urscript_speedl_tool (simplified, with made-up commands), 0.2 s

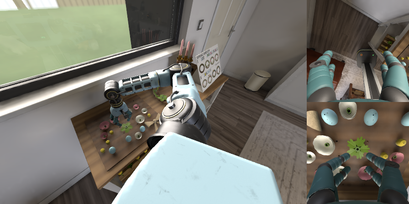R -178 511 358, 0 100 0, -75 0 -66, 36, tips 18 -26 131, 19 27 131, -19 27 131, -19 -27 131. L -529 299 -73, 0 100 0, 39 0 92, 112, tips 19 66 131, 19 -66 131, -19 -66 131, -19 66 131. Base. Head -67 45. Camera 582, 0 71 70, 100 0 0

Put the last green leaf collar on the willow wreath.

right: speedl(in_tool([0.004, -0.003, 0.094, 0.00, 0.00, 0.00]), a=5)
right: rq_move(208)
right: set_thumb([0.000, 0.000, 0.000])
right: set_index([0.000, 0.000, 0.000])
right: set_middle([0.000, -0.005, -0.002])
right: set_ring([0.000, 0.005, -0.002])
left: speedl(in_tool([0.000, 0.000, 0.000, 0.00, 0.00, 0.00]), a=5)
left: rq_move(0)
left: set_thumb([0.000, 0.000, 0.000])
left: set_index([0.000, 0.000, 0.000])
left: set_middle([0.000, 0.000, 0.000])
left: set_ring([0.000, 0.000, 0.000])
set_base([0.000, 0.000, 0.00])
set_head([0.00, 0.00])
